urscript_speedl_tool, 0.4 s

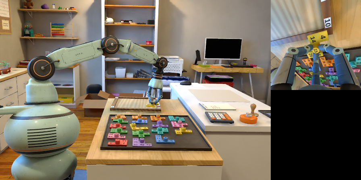R 117 399 1533, -15 99 -3, 68 8 -73, 17, tips 0 -17 146, 15 8 146, -14 8 146. Base. Camera 1197, 0 21 98, 100 -2 0

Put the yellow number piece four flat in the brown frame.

speedl(in_tool([0.000, 0.000, 0.000, 0.00, 0.00, 0.00]), a=5)
rq_move(252)
set_thumb([0.000, 0.000, 0.000])
set_index([0.000, 0.000, 0.000])
set_middle([0.000, 0.000, 0.000])
set_base([0.266, -0.087, -0.007])
